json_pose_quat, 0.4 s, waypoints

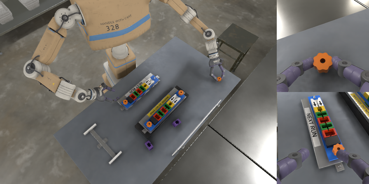R 362 -204 125, 3 76 -64, 100 -4 0, 42, tips 0 -30 146, 0 29 147. L 549 489 25, 80 -13 -58, -16 -99 0, 22, tips 0 20 145, 0 -19 146. Base. Camera 862 -329 1062, -42 24 -88, 49 87 0
{"right": {"position": [0.362, -0.204, 0.125], "rotation": [0.293, -0.654, -0.629, -0.303], "gripper": 0.042, "thumb": [0.000, -0.030, 0.146], "index": [0.000, 0.029, 0.147]}, "left": {"position": [0.549, 0.489, 0.025], "rotation": [0.036, 0.886, -0.071, 0.457], "gripper": 0.022, "thumb": [0.000, 0.020, 0.145], "index": [0.000, -0.019, 0.146]}, "base": [0.000, 0.000, 0.000]}

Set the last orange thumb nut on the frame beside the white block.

{"left": {"position": [0.546, 0.484, 0.041], "rotation": [0.038, 0.886, -0.075, 0.457], "gripper": 0.007, "thumb": [0.000, -0.011, 0.129], "index": [0.000, 0.024, 0.119]}, "base": [0.000, 0.001, 0.000]}
